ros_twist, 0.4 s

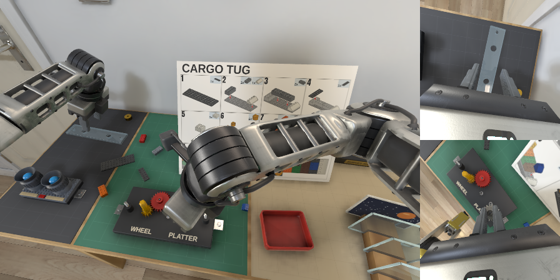R 278 21 905, 21 25 -95, 77 -64 0, 13. L 599 325 866, 13 39 -91, 95 -31 0, 48. Base. Camera 119 -8 1264, 67 -7 -74, -10 -100 0

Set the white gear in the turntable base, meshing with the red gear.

right_twist: {linear: {x: -0.002, y: 0.054, z: -0.078}, angular: {x: 0.07, y: -0.07, z: 0.09}}
right_gripper: {position: 0.000}
left_twist: {linear: {x: 0.000, y: 0.000, z: 0.000}, angular: {x: 0.00, y: 0.00, z: 0.00}}
left_gripper: {position: 0.048}
cmd_vel: {linear: {x: 0.000, y: 0.000}, angular: {z: 0.000}}
